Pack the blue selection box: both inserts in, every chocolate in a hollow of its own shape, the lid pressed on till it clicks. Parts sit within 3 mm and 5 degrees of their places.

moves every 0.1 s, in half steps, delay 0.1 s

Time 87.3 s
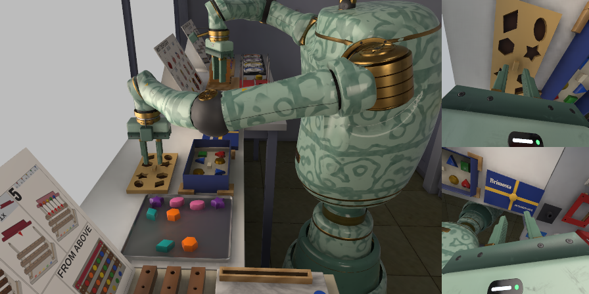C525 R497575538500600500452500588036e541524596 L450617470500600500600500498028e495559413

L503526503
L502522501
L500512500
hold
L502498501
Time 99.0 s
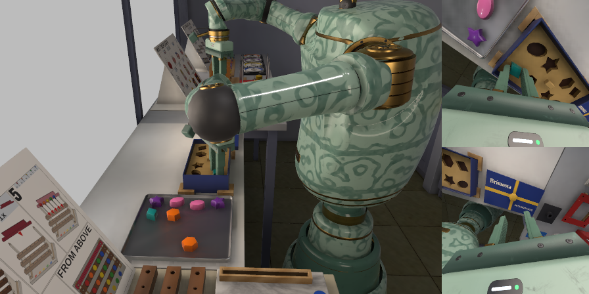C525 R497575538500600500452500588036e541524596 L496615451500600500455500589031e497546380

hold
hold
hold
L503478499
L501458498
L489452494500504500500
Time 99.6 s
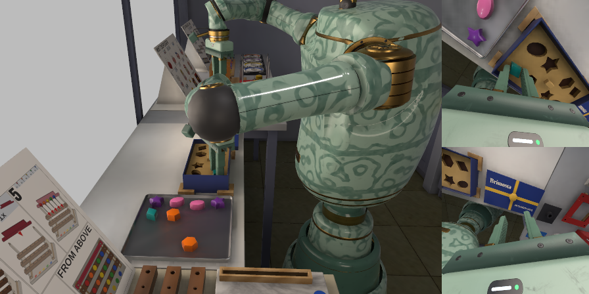C525 R497575538500600500452500588036e541524596 L496612451500600500455500589024e497543380

L475458487500508500519
L451472471500512500500e509496476
L430486457500516500500
L419494449500518500500
L413500447500520500500
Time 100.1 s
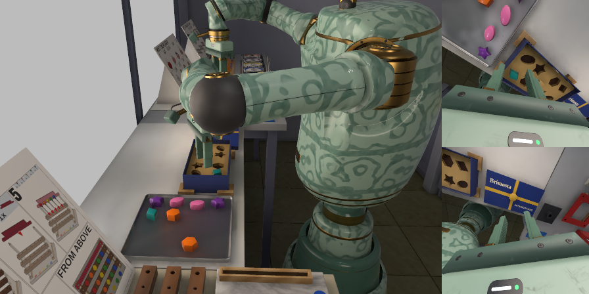C525 R497575538500600500452500588036e541524596 L483604444500600500465500594043e499541373

L412510449499520502500
L414518449499518502500
L430534457499516502500
L450548469499514502500
L472548483499512502500
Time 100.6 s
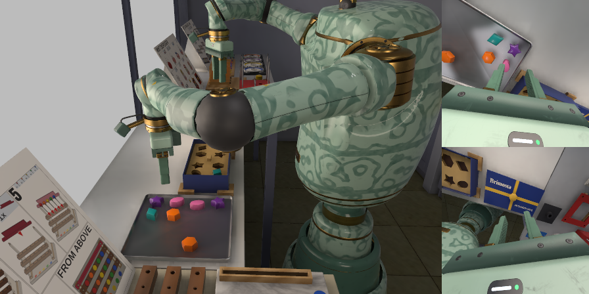C525 R497575538500600500452500588036e541524596 L461610431501600500482500598043e501548371

L488538493499508502500
L496522501499504502500
L499506502
hold
hold
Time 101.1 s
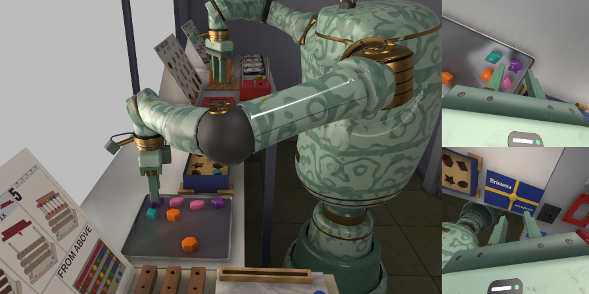C525 R497575538500600500452500588036e541524596 L458617430500600500487500599043e501552372

L502510501
L501522503
L501524503
L502518501
L502510501
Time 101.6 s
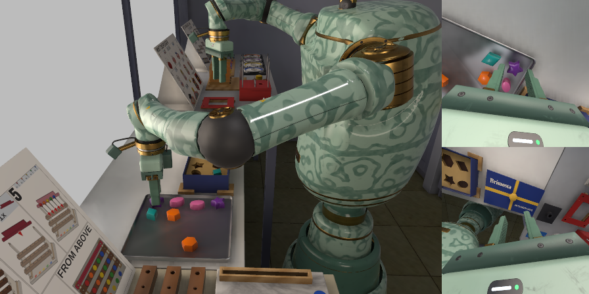C525 R497575538500600500452500588036e541524596 L458621430500600500487500599043e501554373

hold
hold
L501498498500500500485
hold
hold
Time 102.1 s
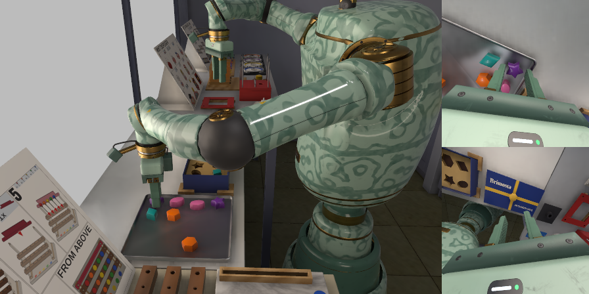C525 R497575538500600500452500588036e541524596 L459622430500600500487500599032e501554373

L500500500
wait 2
L500490500
L500480500
L502472501
L503464503
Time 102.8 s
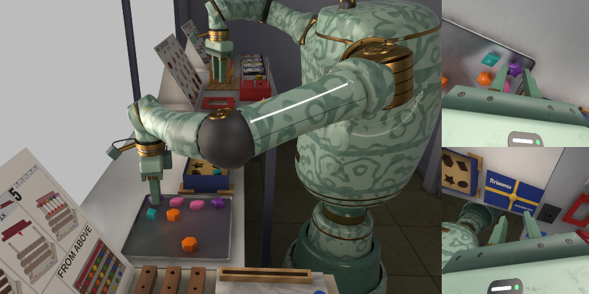C525 R497575538500600500452500588036e541524596 L458619430500600500487500599032e501552372

L510446512500498500500
L522434527500496500500
L537444550501494498500
L551464570501494498500
L558480581500494500500
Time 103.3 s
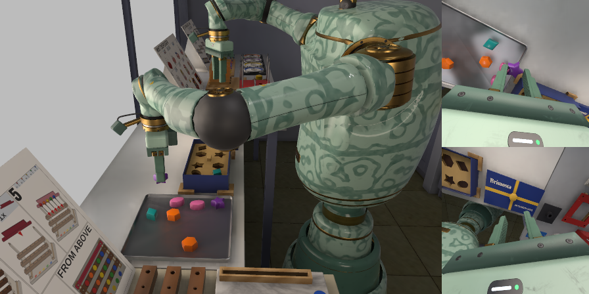C525 R497575538500600500452500588036e541524596 L464605438500600500483500599032e498543376

L560492581500492500500e482494549
L558502579501492498500
L555510576501494498500
L543518558500496500500
L529524538502496501500
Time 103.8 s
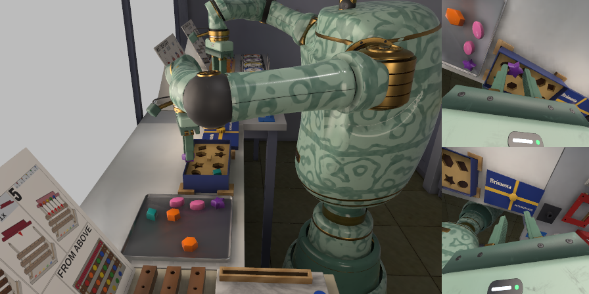C525 R497575538500600500452500588036e541524596 L480605460500600499477501597032e494543390

L515524518
L505522504
hold
L500502500
hold
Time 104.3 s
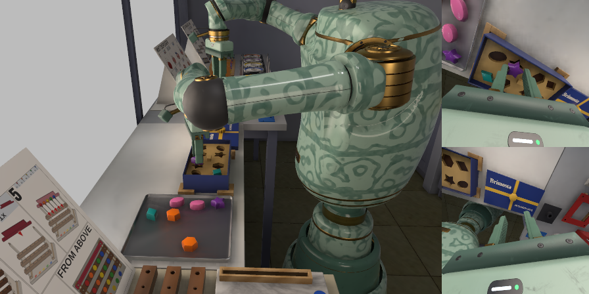C525 R497575538500600500452500588036e541524596 L482611463500600500476500597032e494546392

hold
L502506501500502500500
L502510501500504500500
L502510501500504500500
L502508501
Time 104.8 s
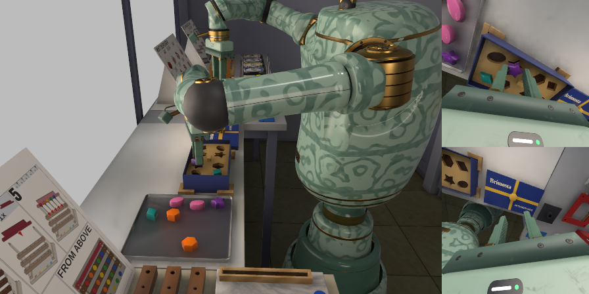C525 R497575538500600500452500588036e541524596 L482612464500600500478500597032e494547392

L502508501
L502508501
L500508500
L500508500500500500510
L501504498500500500503
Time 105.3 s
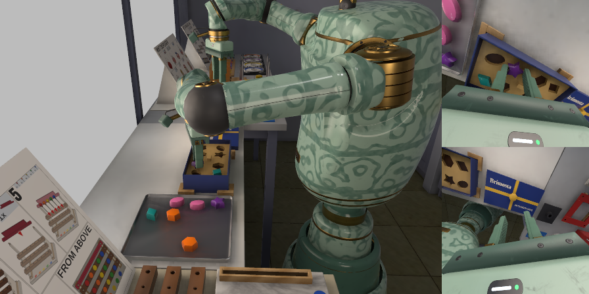C525 R497575538500600500452500588036e541524596 L482615464500600500478500598042e494549393

hold
hold
L502500501
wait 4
L500478500
L501456498
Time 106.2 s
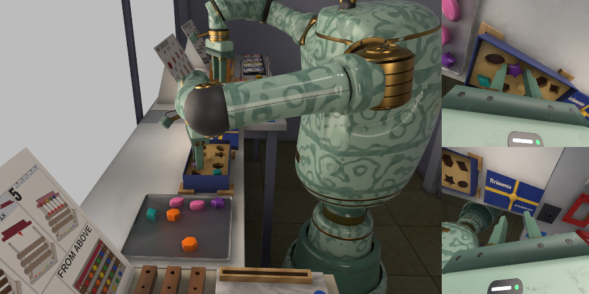C525 R497575538500600500452500588036e541524596 L483615464500600500478500598035e494548393

L497452490500498500500
L494462476500496500497
L487474453500496500500
L479482430500494500500e515494437
L476492419500492500500e520502433
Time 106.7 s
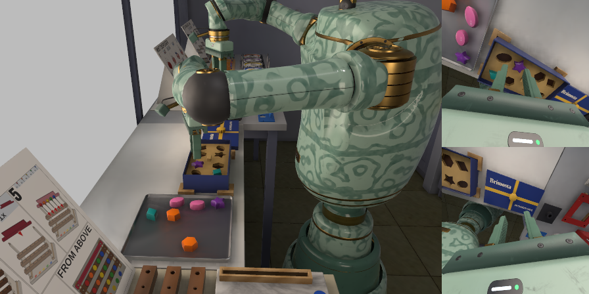C525 R497575538500600500452500588036e541524596 L480604456500600500475499597032e496542383

L473500416498492499500e525504432
L473510416498492499500
L476524421500492500500
L481538436500494500500
L487548455498494499500
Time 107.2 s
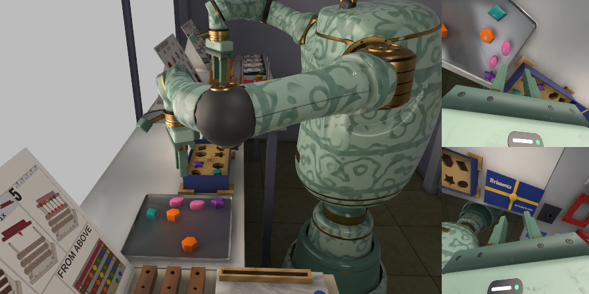C525 R497575538500600500452500588036e541524596 L473608434500600501468499595032e503545367

L494544476
L497534490499496502500
L499518497
hold
hold
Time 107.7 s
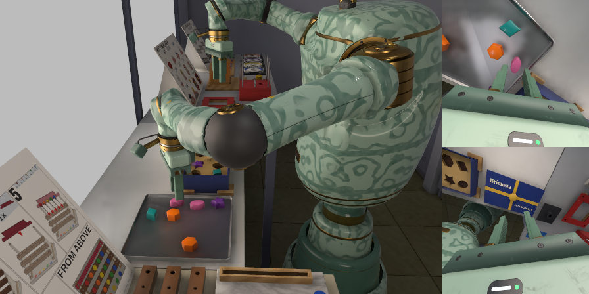C525 R497575538500600500452500588036e541524596 L472617429500600500465500594032e504550365

L502510501
L502520501500498500500
L500522500
L500518500
L503510499
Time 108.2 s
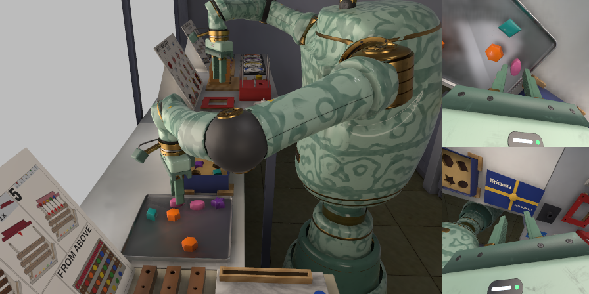C525 R497575538500600500452500588036e541524596 L472621429500600500464500593032e505552366

L501502498
hold
L500500500500500500488
hold
hold
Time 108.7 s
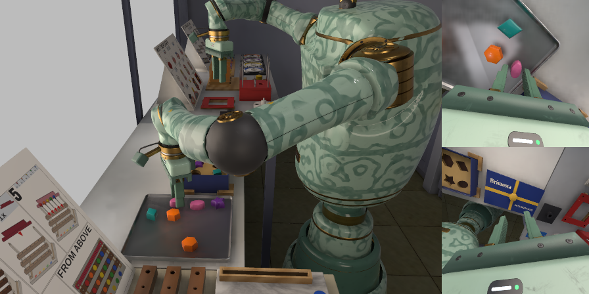C525 R497575538500600500452500588036e541524596 L472622429500600500464500593021e505553366

hold
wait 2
L500490500
L500480500
L502472501
L502468501500504500500
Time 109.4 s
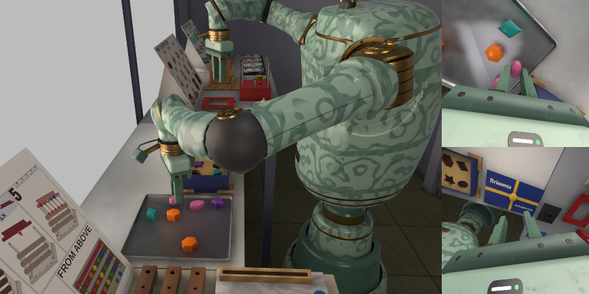C525 R497575538500600500452500588036e541524596 L472618429500600500464500593021e504550365

L502468501500516500500
L501470503500530500500
L502472505500536500500
L504472506500536500500
L507472509500538500500
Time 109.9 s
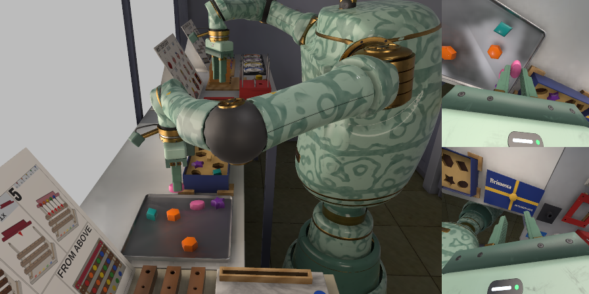C525 R497575538500600500452500588036e541524596 L472610430499600500489500599021e504547365

L508474514500538500500
L508478518498536499500
L511480521498536499500
L511486523500536500500
L512490526500536500500
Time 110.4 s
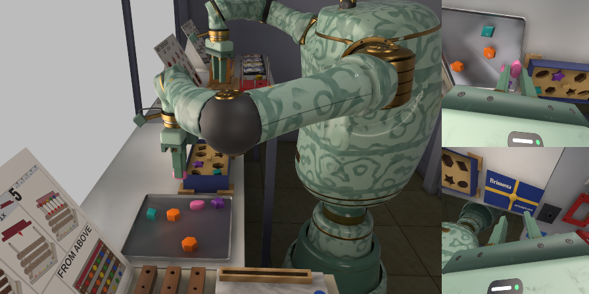C525 R497575538500600500452500588036e541524596 L474604435500600500525500597021e502545368

L514494526500536500500
L514496526500536500500
L514498526500536500500
L514498526500536500500e492516521
L513500528500536500500
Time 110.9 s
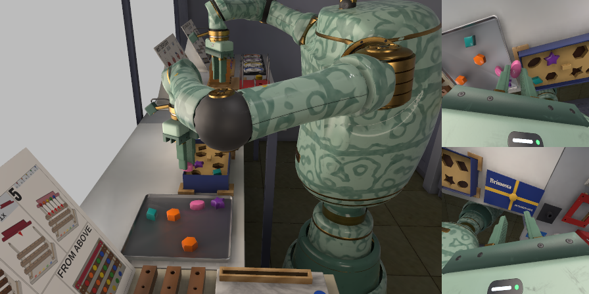C525 R497575538500600500452500588036e541524596 L478603443500600500557500582021e500547373

L512502526500536500500
L512504526500536500500
L512506526500536500500
L512510526500536500500
L511514521500536500500
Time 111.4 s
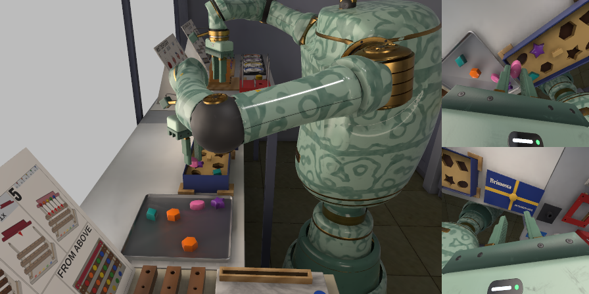C525 R497575538500600500452500588036e541524596 L481605450500600500582500557021e498551379

L508514514500536500500
L504514506500534500500
L502518501502522501500
L500518500
L502510501499500502500
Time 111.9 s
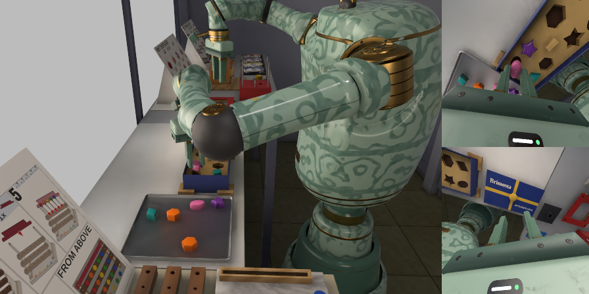C525 R497575538500600500452500588036e541524596 L482610452500600501593500536021e498556381

L502502501
hold
L501500498
hold
L500506500
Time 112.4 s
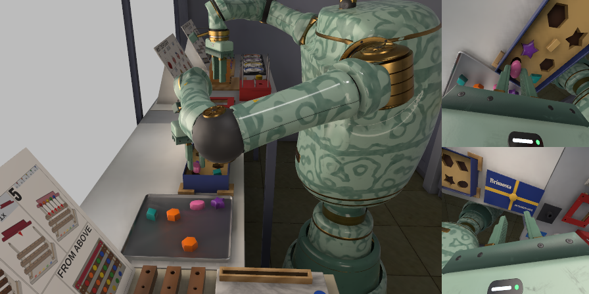C525 R497575538500600500452500588036e541524596 L482611452499600500593501536021e498556381

L499512502
L501510503
L500506500
L501508498
L501510498
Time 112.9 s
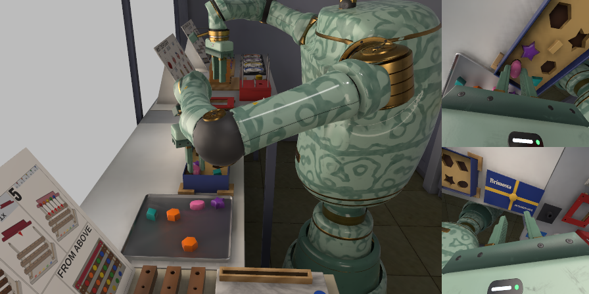C525 R497575538500600500452500588036e541524596 L482613452499600500593501536021e499558381

L500508500
L500508500500500500503
hold
hold
hold
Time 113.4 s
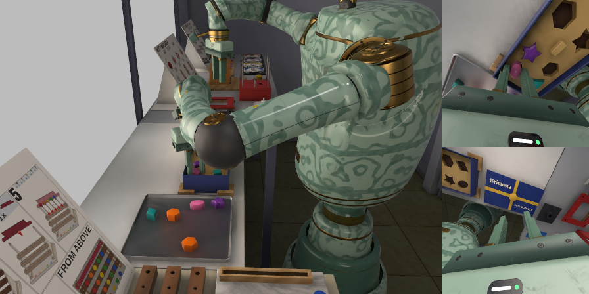C525 R497575538500600500452500588036e541524596 L482615452500600500593500536024e499559381

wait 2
L502476501
L503456499
L502454488
L501460475501500498515e503480475
L500472449e515488454
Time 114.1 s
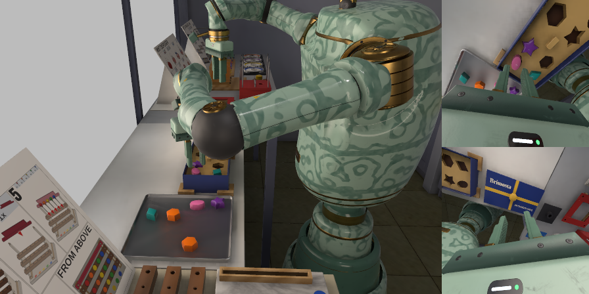C525 R497575538500600500452500588036e541524596 L482606449500600500593500536033e498553378

L500484423500498500500e527492433
L501492409
L501498404
L501500404
L502500403
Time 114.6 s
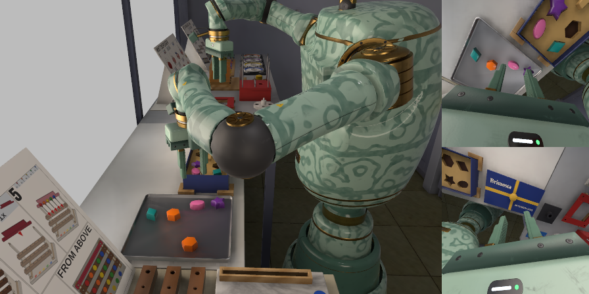C525 R497575538500600500452500588036e541524596 L482604425499600501593500537039e510551357

L501502404
L501504404
L499512404
L501522411498498499500
L501536428
